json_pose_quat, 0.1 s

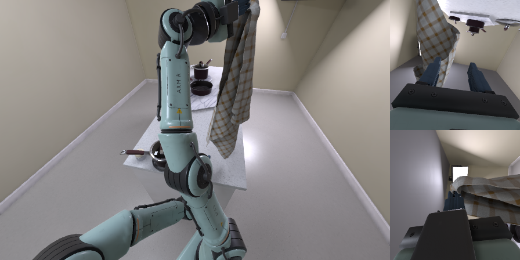R 227 -499 1623, -17 -96 21, -21 -17 -96, 3. L 221 -343 1108, 42 -90 -3, 91 42 0, 60. Camera 10 -61 1623, 48 -54 -69, -75 -67 0
{"right": {"position": [0.227, -0.499, 1.623], "rotation": [0.136, -0.001, -0.628, 0.766], "gripper": 0.003}, "left": {"position": [0.221, -0.343, 1.108], "rotation": [0.587, 0.385, 0.606, -0.373], "gripper": 0.060}}

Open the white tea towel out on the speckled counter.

{"right": {"position": [0.227, -0.498, 1.623], "gripper": 0.006}}
